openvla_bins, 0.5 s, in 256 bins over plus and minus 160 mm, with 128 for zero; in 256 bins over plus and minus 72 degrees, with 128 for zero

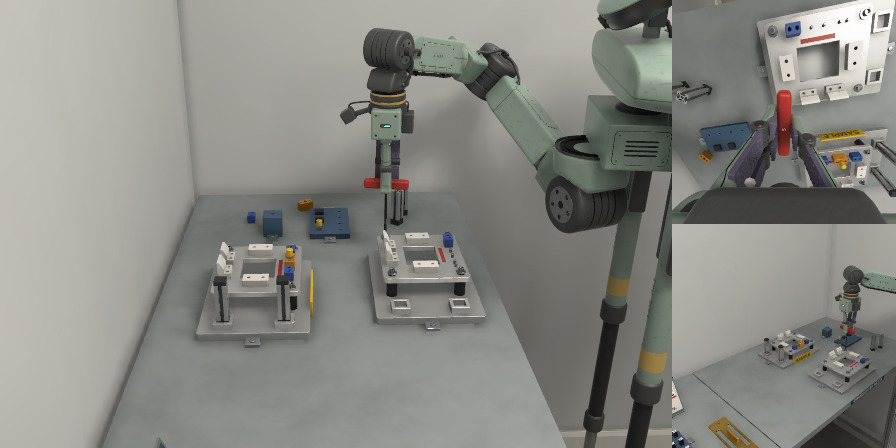R 94 -78 1414, 1 91 40, -15 40 -90, 14. Base. Camera 669, -1 -92 -40

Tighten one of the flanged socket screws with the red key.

128 128 128 129 219 168 0 128 128 128
